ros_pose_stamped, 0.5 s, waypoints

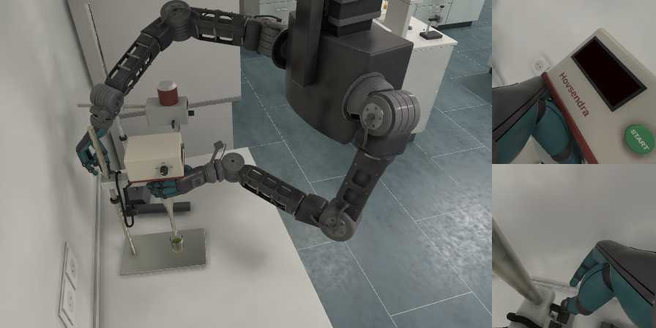R 658 -250 374, -8 45 -89, 91 -34 -25, 15, tips 16 23 126, 15 62 125, 7 44 74, -10 40 66. L 498 -143 373, 64 -77 -8, -77 -64 1, 96, tips 5 10 122, 17 -106 124, 2 -99 125, -14 -101 121. Base. Camera 669 747 1138, -35 -68 -64, -88 47 -1
right_pose: {position: {x: 0.6577, y: -0.2502, z: 0.3739}, orientation: {x: -0.812, y: -0.534, z: -0.091, w: 0.216}}
right_gripper: {position: 0.0147}
right_thumb: {thumb_x: 0.0156, thumb_y: 0.0230, thumb_z: 0.1260}
right_index: {index_x: 0.0153, index_y: 0.0618, index_z: 0.1252}
right_middle: {middle_x: 0.0067, middle_y: 0.0436, middle_z: 0.0736}
right_ring: {ring_x: -0.0099, ring_y: 0.0404, ring_z: 0.0657}
left_pose: {position: {x: 0.4979, y: -0.1431, z: 0.3730}, orientation: {x: 0.667, y: -0.310, z: 0.613, w: 0.289}}
left_gripper: {position: 0.0960}
left_thumb: {thumb_x: 0.0055, thumb_y: 0.0105, thumb_z: 0.1220}
left_index: {index_x: 0.0167, index_y: -0.1057, index_z: 0.1236}
left_middle: {middle_x: 0.0024, middle_y: -0.0995, middle_z: 0.1254}
left_ring: {ring_x: -0.0139, ring_y: -0.1009, ring_z: 0.1213}
base: {forward: 0.0000, left: 0.0000, turn_left: 0.000}

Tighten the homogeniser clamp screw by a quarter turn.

right_pose: {position: {x: 0.6599, y: -0.2520, z: 0.3491}, orientation: {x: -0.815, y: -0.534, z: -0.091, w: 0.206}}
right_gripper: {position: 0.0004}
right_thumb: {thumb_x: 0.0148, thumb_y: 0.0604, thumb_z: 0.1137}
right_index: {index_x: 0.0151, index_y: 0.0621, index_z: 0.1253}
right_middle: {middle_x: 0.0066, middle_y: 0.0437, middle_z: 0.0737}
right_ring: {ring_x: -0.0099, ring_y: 0.0403, ring_z: 0.0652}
left_pose: {position: {x: 0.4962, y: -0.1429, z: 0.3817}, orientation: {x: 0.670, y: -0.320, z: 0.607, w: 0.285}}
left_gripper: {position: 0.0829}
left_thumb: {thumb_x: 0.0158, thumb_y: -0.0339, thumb_z: 0.1254}
left_index: {index_x: 0.0197, index_y: -0.0810, index_z: 0.1288}
left_middle: {middle_x: 0.0046, middle_y: -0.0823, middle_z: 0.1245}
left_ring: {ring_x: -0.0123, ring_y: -0.0935, ring_z: 0.1223}
